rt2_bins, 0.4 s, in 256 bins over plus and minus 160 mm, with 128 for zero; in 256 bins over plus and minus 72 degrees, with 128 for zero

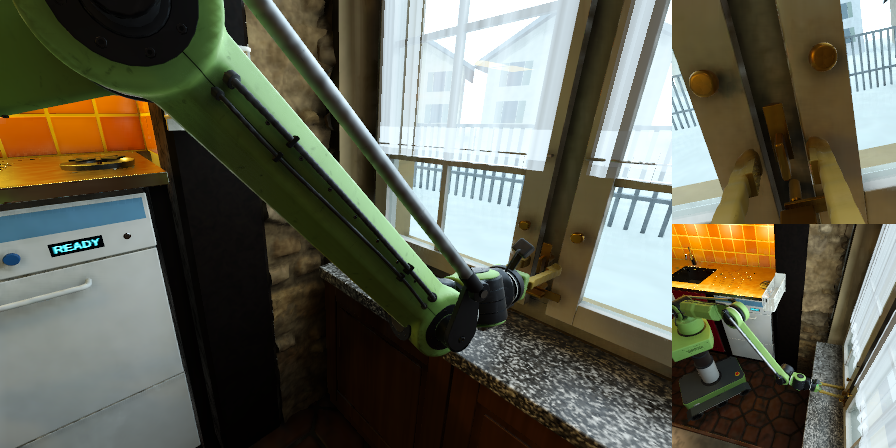R 668 -953 794, 71 -70 -11, -71 -71 -1, 40. Camera 40 -604 1094, 94 12 -33, 13 -99 -1

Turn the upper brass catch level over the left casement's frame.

0 132 124 127 127 127 128 150
